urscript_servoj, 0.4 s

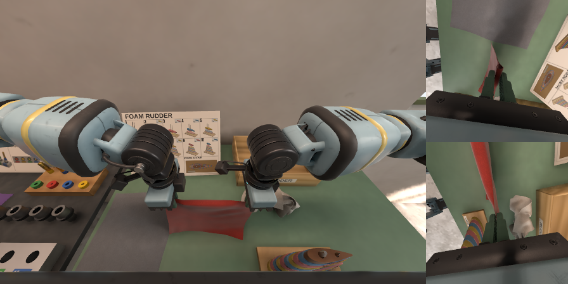R joints 116 33 -97 129 92 -84 5, 335 -102 194, -1 1 -100, 100 1 -1, 2. L joints 125 34 -107 130 -85 76 5, 337 111 196, 1 0 -100, 100 1 1, 12. Torso joints 464. Base. Head 0 43. Camera 159 0 587, 73 0 -68, 0 -100 0
servoj([2.0177, 0.5820, -1.6888, 2.2554, 1.6139, -1.4610, 0.0803]) # right
rq_move(249) # right
servoj([2.1880, 0.5857, -1.8590, 2.2715, -1.4768, 1.3188, 0.0815]) # left
rq_move(228) # left
set_torso([0.464])
set_base([0.000, 0.000, 0.0000])
set_head([-0.0010, 0.7516])

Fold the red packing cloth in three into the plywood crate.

servoj([2.1435, 0.5792, -1.5750, 2.1894, 1.8101, -1.5596, 0.0240]) # right
rq_move(247) # right
servoj([2.3209, 0.6025, -1.7529, 2.2075, -1.2665, 1.4175, -0.0079]) # left
rq_move(234) # left
set_torso([0.463])
set_base([0.000, 0.000, -0.0001])
set_head([-0.0013, 0.7490])
